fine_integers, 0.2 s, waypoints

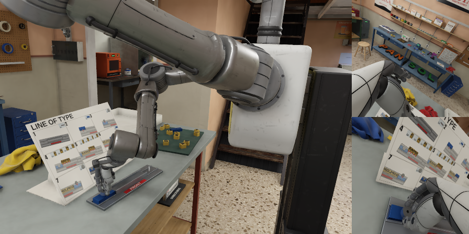R 527 126 46, 0 0 -100, 85 -53 0, 19, tips 16 34 134, 26 70 136, 7 67 135, -11 43 71. L 583 101 587, 43 -70 -57, -80 -59 11, 104, tips 9 10 133, 25 -112 135, 6 -113 135, -11 -113 131. Base. Camera 59 791 542, 30 -91 -27, -94 -33 4
52716,12632,4594,27472,15222,40,1873,1582,3392,13407,2602,7043,13591,689,6726,13491,-1064,4327,7112,58308,10137,58719,21774,-10252,10608,10370,877,988,13310,2492,-11246,13485,645,-11254,13532,-1140,-11326,13128,0,0,0

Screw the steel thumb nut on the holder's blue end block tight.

52610,12732,4584,27448,15229,34,2771,1482,2886,13298,2489,7287,13483,692,7318,13467,-1065,4326,7121,58249,10252,58745,21773,-10261,10626,10370,877,987,13310,2493,-11248,13484,645,-11251,13532,-1140,-11326,13128,23,-9,3
